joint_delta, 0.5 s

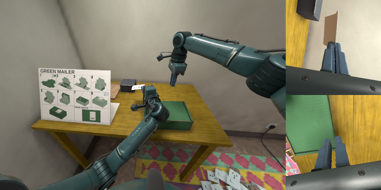R joints 105 13 -95 52 102 -97 -58, 594 -106 980, 2 2 -100, 99 12 2, 9. L joints 29 -10 -41 98 -61 -79 139, 571 53 951, 92 39 -8, 9 -1 100, 0. Torso joints 288. Base. Camera 117 9 1233, 81 8 -58, 10 -100 0

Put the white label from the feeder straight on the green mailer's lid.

R500499500499500500500501 L500501501501500500500501 B500500393
